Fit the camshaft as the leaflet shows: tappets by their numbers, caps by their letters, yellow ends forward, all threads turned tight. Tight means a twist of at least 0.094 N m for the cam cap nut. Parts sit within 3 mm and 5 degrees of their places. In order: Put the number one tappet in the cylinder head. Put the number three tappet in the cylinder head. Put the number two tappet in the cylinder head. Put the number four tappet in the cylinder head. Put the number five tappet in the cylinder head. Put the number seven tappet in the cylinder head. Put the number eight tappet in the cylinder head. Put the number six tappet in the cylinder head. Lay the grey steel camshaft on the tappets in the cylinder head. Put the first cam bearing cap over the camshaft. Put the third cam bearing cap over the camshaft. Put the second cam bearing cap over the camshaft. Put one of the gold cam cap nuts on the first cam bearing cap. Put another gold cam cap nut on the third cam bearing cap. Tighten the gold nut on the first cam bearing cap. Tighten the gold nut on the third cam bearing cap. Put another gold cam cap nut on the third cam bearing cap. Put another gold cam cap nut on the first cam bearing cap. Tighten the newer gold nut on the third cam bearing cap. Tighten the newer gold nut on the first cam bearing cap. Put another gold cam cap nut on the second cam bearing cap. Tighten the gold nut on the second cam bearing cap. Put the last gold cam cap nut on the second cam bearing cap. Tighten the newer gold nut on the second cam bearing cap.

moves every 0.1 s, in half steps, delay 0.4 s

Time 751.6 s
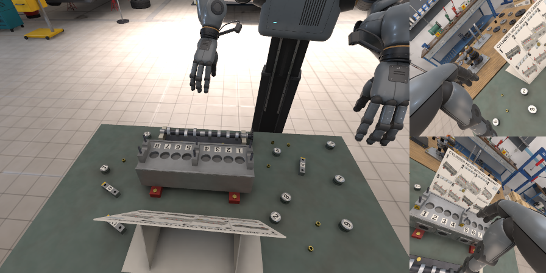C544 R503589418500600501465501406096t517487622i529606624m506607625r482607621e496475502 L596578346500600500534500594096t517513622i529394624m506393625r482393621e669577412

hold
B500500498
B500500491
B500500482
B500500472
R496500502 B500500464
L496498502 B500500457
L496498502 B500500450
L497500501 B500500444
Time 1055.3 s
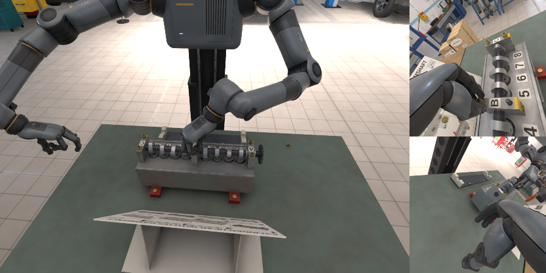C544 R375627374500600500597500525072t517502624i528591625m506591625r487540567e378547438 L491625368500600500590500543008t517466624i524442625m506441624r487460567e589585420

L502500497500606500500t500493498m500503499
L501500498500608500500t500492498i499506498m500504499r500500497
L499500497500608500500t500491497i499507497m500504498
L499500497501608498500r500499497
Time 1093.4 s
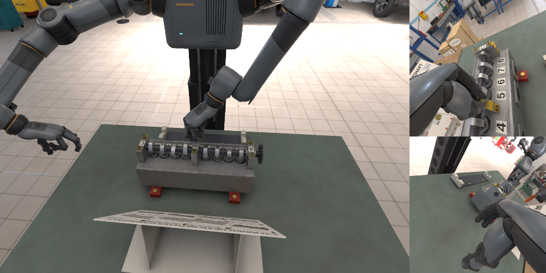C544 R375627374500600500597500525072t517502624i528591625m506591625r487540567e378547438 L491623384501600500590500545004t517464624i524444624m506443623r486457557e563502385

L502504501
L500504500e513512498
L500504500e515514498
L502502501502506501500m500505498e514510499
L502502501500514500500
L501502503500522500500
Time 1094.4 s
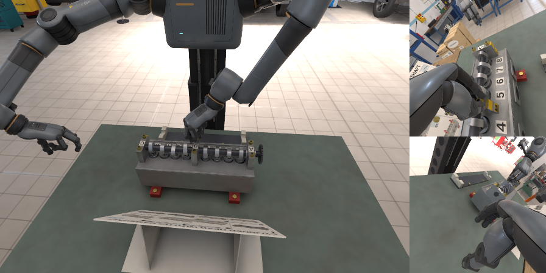C544 R375628374500600500597500525072t517502624i528591625m506591625r487540567e379547438 L491623384500600500592500538004t517464624i524444624m506443623r486457557e568506385

L504502498500604500500
L501502498502604501500
L498502499502606501500t501489497i500506498
L497502498502606501500
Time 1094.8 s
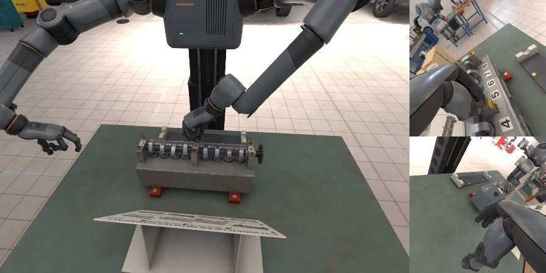C544 R375627374500600500597500525072t517502624i528591625m506591625r487540567e379547438 L491624384500600500600500496004t516465624i524446624m506443623r486457557e581518386

L497502498500606500500
L495502497500606500500
L494500499501606498500
L494500499499604497500
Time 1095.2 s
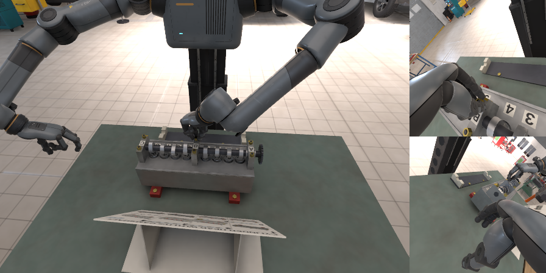C544 R375628374500600500597500525072t517502624i528591625m506591625r487540567e378547438 L492624383500600500560500420004t517464624i524445625m506442624r486457557e573533383

L492502498498604499500
L491502499500606500500
L493500500500606500500e421474507
L492500502500606500500
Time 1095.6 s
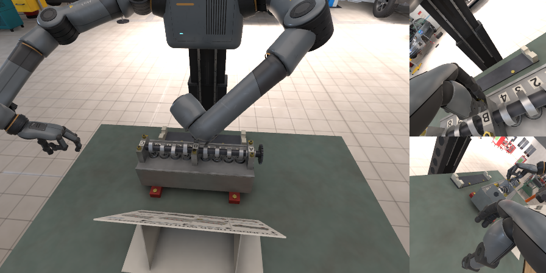C544 R375627374500600500597500525072t517502624i528591625m506591625r487540567e379547438 L492624383500600500485500401004t517464624i524445625m506442624r486457557e553533380

L492500502500606500500
L492500502500606500500t499490496
L493502503500606500500
L492502505500604500500
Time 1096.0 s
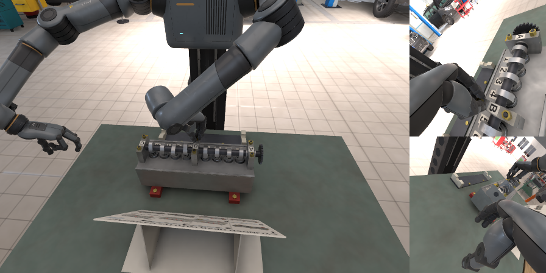C544 R375627374500600500597500525072t517502624i528591625m506591625r487540567e379547438 L491624382500600500425500434004t517463624i524444625m506442624r486457557e541530381

L494500506500604500500
L495500504500606500500
L495500504500606500500e489444514
L497500505501606498500t502491497
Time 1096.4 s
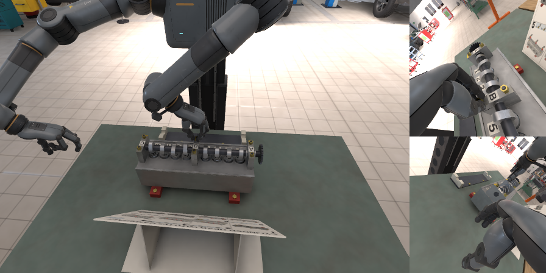C544 R375627374500600500597500525072t517502624i528591625m506591625r487540567e379547438 L491624383500600500400500507004t516463623i524444625m506441624r486457557e532522383

L497500505503606499500
L497500505502606501500
L497500505502598501500
L497500505500562500500
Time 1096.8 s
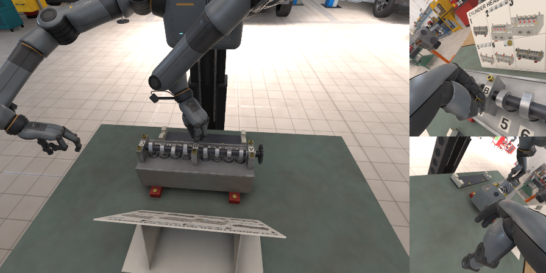C544 R375628374500600500597500525072t517502624i528591625m506591625r487540567e379547438 L490624383500600499435500576004t515463623i524445625m506441624r486457557e529511386

L497500505500522500500
hold
hold
Lt502492498i500503498m500505498
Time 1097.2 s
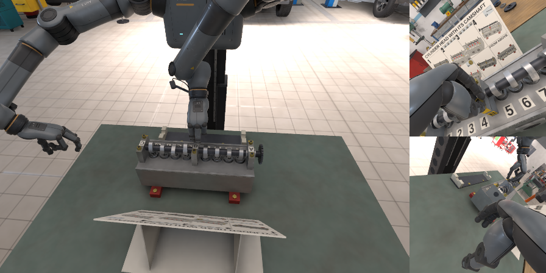C544 R375627374500600500597500525072t517502624i528591625m506591625r487540567e378547438 L490624384500600500507500600004t516464623i524445625m506441624r486457557e531500388

L496498502502496501500t501497499i500501499m500502499
L496498502502492501500t500501500i500499500m500499500
L496498502500484500500t500501500m500499500
L498498499500448500500t500502500i500498500m500498500
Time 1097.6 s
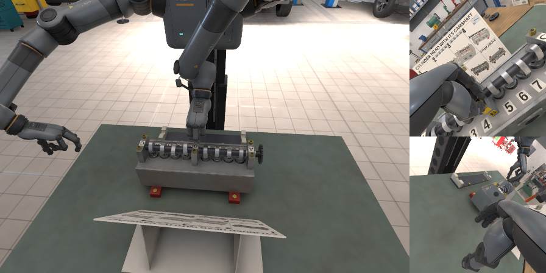C544 R375628374500600500597500525072t517502624i528591625m506591625r487540567e378547438 L490624384500600499517500599004t516464623i524445625m506441624r486457557e532499389

L500498496500412500500t500502500i500497500m500498500
L501498498500396500500t500505500i501493500m500495500r500501501
L501498498500392500500t501505500i501491500m500496500r500501505
L501500498500392500500t501503500i501494500m500499500r500503506
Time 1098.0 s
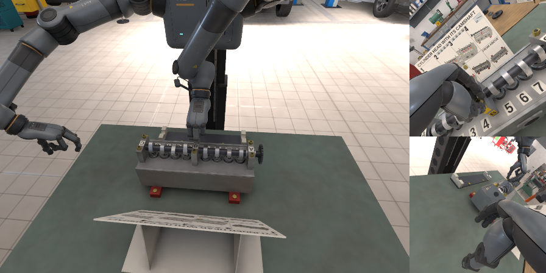C544 R375627374500600500597500525072t517502624i528591625m506591625r487540567e378547438 L490624384500600500510500599007t515465623i524444625m506439625r486457557e531500388

L501500498500392500500t501501500i500498500r500502507
L502500501500394500500r500501505
L502500501500394500500e512544491
L501500498500394500500r500500502
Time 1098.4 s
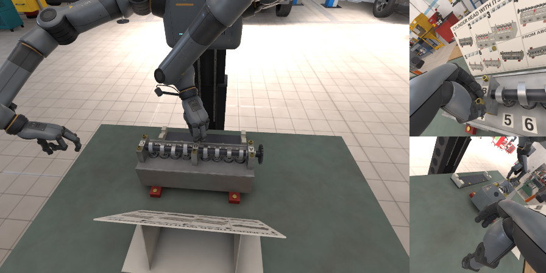C544 R375628374500600500597500525072t517502624i528591625m506591625r487540567e378547438 L490623383500600500432500574019t516471624i525436624m506434625r487458560e530513385

L501502498499394502500r500500501
L504502500499394502500
L504500500500394500500
L503500499500394500500
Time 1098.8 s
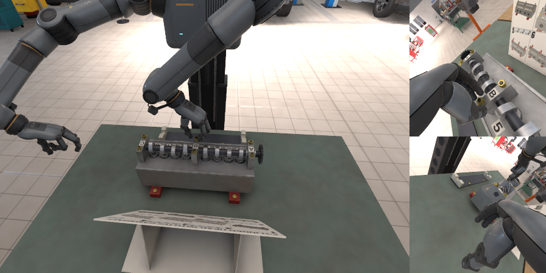C544 R375627374500600500597500525072t517502624i528591625m506591625r487540567e378547438 L490623383500600500401500510019t516471623i525435624m506435624r487460565e531521384

L502500501499392502500
L503500502499392502500
L503500502500394500500e585506502
L503500502500394500500
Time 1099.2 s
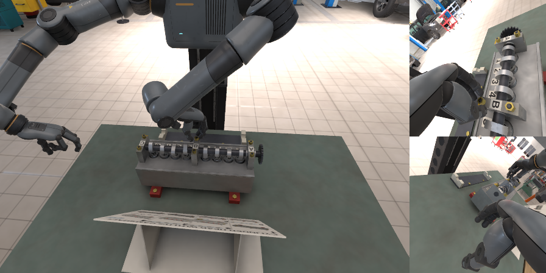C544 R375628374500600500597500525072t517502624i528591625m506591625r487540567e379547438 L491623383500600500425500434019t516471623i525435624m506435624r487460566e540530381

L502500504499392502500
L500500504499392502500
L501500503497394501500
L501500503497394501500
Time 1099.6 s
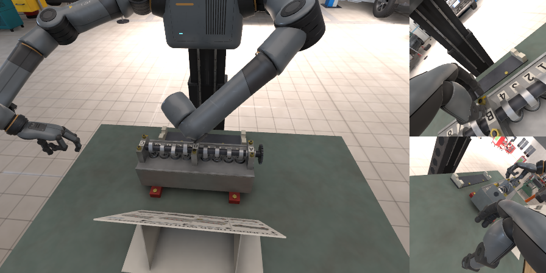C544 R375627374501600500597499525072t517502624i528591625m506591625r487540567e379547438 L491623383501600500497500400019t516471623i525435624m506435624r487460566e557533380

L500500504497392501500
L497502505497392501500
L493502508498394503500
L491498507498394503500e377364483
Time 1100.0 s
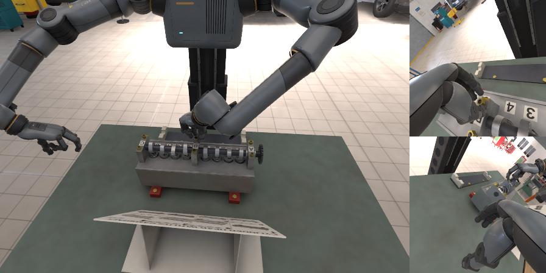C544 R375628374501600500597500525072t517502624i528591625m506591625r487540567e379547438 L492623383501600500572499430019t516471623i525435624m506435624r487460566e577532384

L498498499497400501500e358386493
L510502492496436495500
hold
L506500501500498500500
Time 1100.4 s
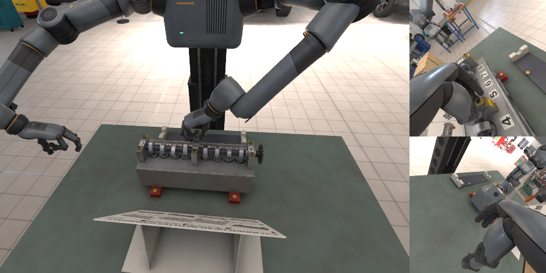C544 R376627374500600500597500525072t517502624i528591625m506591625r487540567e379547438 L491624384500600501600500505019t516471623i525435624m506435624r487460566e579516385

hold
L502502501500502500500t500497500i500502500m500503500
L498502503500510500500t500495500i500504500m500505500
L498500503500518500500m500505500e533516499
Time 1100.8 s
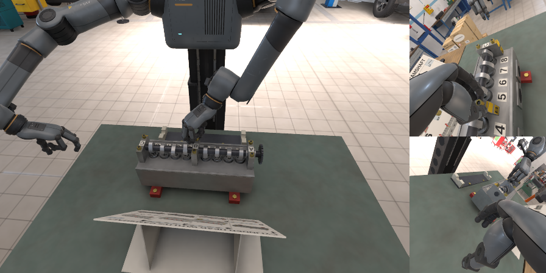C544 R374628374501600500597499525072t517502624i528591625m506591625r487540567e378547438 L490624383501600500586499551019t516471623i525435624m506435624r487460566e559501385

L500500500500514500500t500496500i500504500m500505500
L503500499500508500500t500496500i500504500m500504500
L502500501500506500500t501500500i500502500m500501500
L499500502500508500500t501497499i500501499m500501499
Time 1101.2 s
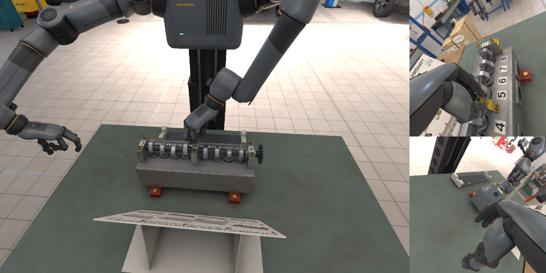C544 R375628374500600500597500525072t517502624i528591625m506591625r487540567e378547438 L491624383500600500588500547013t516468624i525438624m506439625r487460566e563503385

L499500502500514500500t501493497i500503498m500503498r500500497
L499500502502526501500i500503499
L495500504502558501500t500494499i500502500r500500497
L497500505502590501500t501493498r500500497
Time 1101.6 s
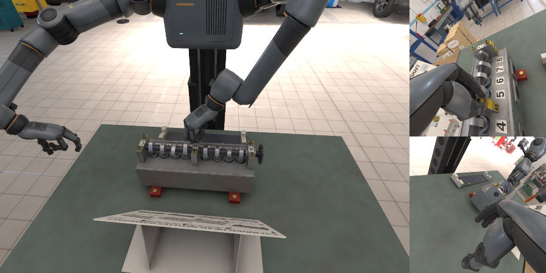C544 R375627374500600500597500525072t517502624i528591625m506591625r487540567e379547438 L491624383500600500591500540008t517466624i525440625m506442625r487460566e565504384

L502500501500604500500t501490497i500502499r500500497
L505500496500606500500t502488497m500503499r500500497
L499500497502606501500t500490497i500502499m500506498r500500497
L497500498502608501500i500503499m500507497
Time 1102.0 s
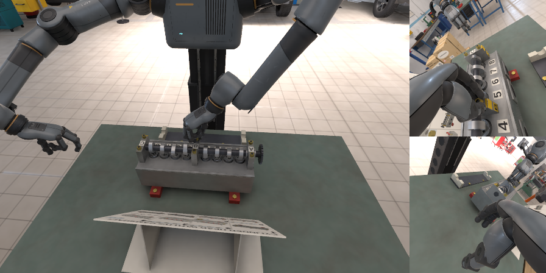C544 R375628374500600500597500525072t517502624i528591625m506591625r487540567e379547438 L491624384500600500598500517007t516466623i524443624m506444624r487460564e574511385

L497500498502608501500r500499498
L497498498502606501500
L496498500500606500500t498491497r500499499
L494498499498608499500
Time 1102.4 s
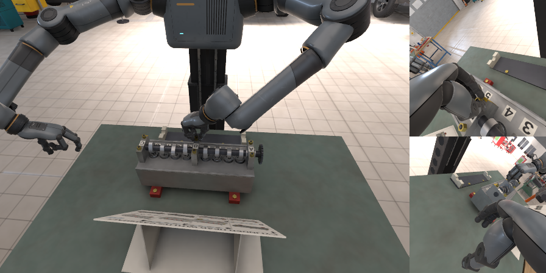C544 R375627374500600500597500525072t517502624i528591625m506591625r487540567e378547438 L492624383501600499582499442005t518464623i524443623m506442624r487460560e582532386

L493498500499608497500r500499499
L495498501501608498500e406484498
L495498501501608498500
L495498501498608499500
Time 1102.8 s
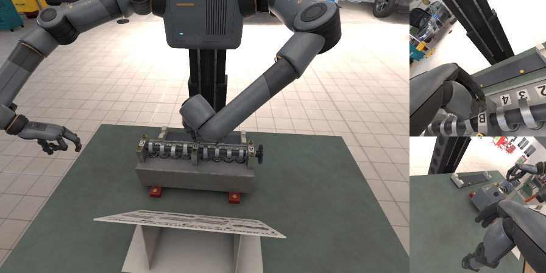C544 R375627374500600500597500525072t517502624i528591625m506591625r487540567e378547438 L492624383499600500515500401004t518464623i524443623m506443624r487459558e564536381

L493498503498606499500
L495498504500606500500
L495500504500608500500
L497500505500608500500e461450512
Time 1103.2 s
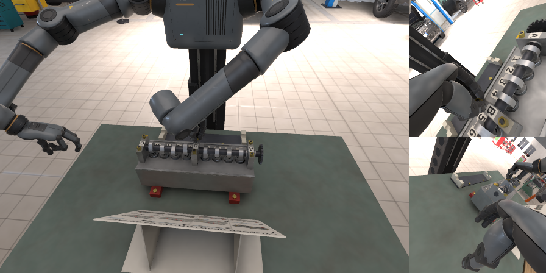C544 R375628374500600500597500525072t517502624i528591625m506591625r487540567e378547438 L492625382500600501438500422004t518464623i524443623m506442624r487458557e545533381

L497498505501608498500t497492497m500507497r500499499
L498498503501608498500
L500500504500608500500
L500500504500608500500
